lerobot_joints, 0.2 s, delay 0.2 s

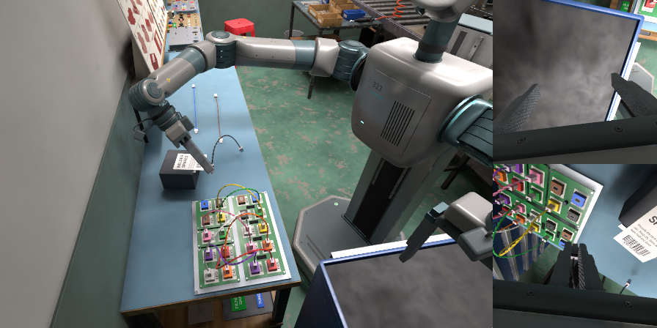R joints 96 33 -95 71 -51 94 43, 635 -162 935, -39 40 -83, -15 -92 -37, 13. L joints 128 68 -101 117 -66 106 -130, 453 400 1063, 0 0 -100, 0 -100 0, 128. Torso joints 593. Base. Camera 805 403 1509, -33 -63 -70, -88 47 -1
{"right_j1.pos": 96.4, "right_j2.pos": 33.1, "right_j3.pos": -95.0, "right_j4.pos": 71.0, "right_j5.pos": -50.9, "right_j6.pos": 93.8, "right_j7.pos": 42.9, "right_grip.pos": 10, "left_j1.pos": 128.2, "left_j2.pos": 68.4, "left_j3.pos": -100.6, "left_j4.pos": 116.8, "left_j5.pos": -66.1, "left_j6.pos": 105.9, "left_j7.pos": -129.6, "left_grip.pos": 100, "t1.pos": 592.8, "forward.pos": 0.0, "left.pos": 0.0, "turn_left.pos": 0.0}

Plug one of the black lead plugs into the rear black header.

{"right_j1.pos": 95.2, "right_j2.pos": 23.9, "right_j3.pos": -99.0, "right_j4.pos": 60.8, "right_j5.pos": -50.6, "right_j6.pos": 96.5, "right_j7.pos": 52.0, "right_grip.pos": 0, "left_j1.pos": 128.2, "left_j2.pos": 68.5, "left_j3.pos": -100.5, "left_j4.pos": 116.9, "left_j5.pos": -66.0, "left_j6.pos": 105.9, "left_j7.pos": -129.6, "left_grip.pos": 100, "t1.pos": 592.8, "forward.pos": 0.1, "left.pos": 0.1, "turn_left.pos": 0.0}
